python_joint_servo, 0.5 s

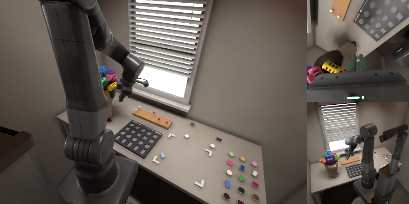R joints -4 12 110 29 53 51, 393 55 243, 11 40 -91, -87 -40 -28, 10. Torso joints 433. Base. Camera -204 -259 672, 81 18 -56, 26 -96 6
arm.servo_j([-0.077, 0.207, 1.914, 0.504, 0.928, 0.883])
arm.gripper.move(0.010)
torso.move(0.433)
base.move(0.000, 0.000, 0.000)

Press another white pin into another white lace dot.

arm.servo_j([-0.614, -0.053, 2.097, 0.095, 0.810, 1.354])
arm.gripper.move(0.000)
